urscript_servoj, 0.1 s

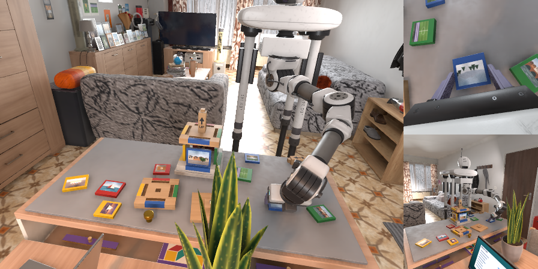R joints -30 91 108 63 60 105 145, 752 -12 26, -59 -3 -80, -5 100 0, 75. Torso joints 677. Base. Camera 1383 -184 568, -88 -13 -46, -16 99 3
servoj([-0.5160, 1.5949, 1.8859, 1.0962, 1.0426, 1.8322, 2.5388])
rq_move(81)
set_torso([0.677])
set_base([0.000, 0.000, 0.0000])

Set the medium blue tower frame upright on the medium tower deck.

servoj([-0.5166, 1.5964, 1.8851, 1.0975, 1.0420, 1.8332, 2.5377])
rq_move(172)
set_base([0.000, 0.000, -0.0001])
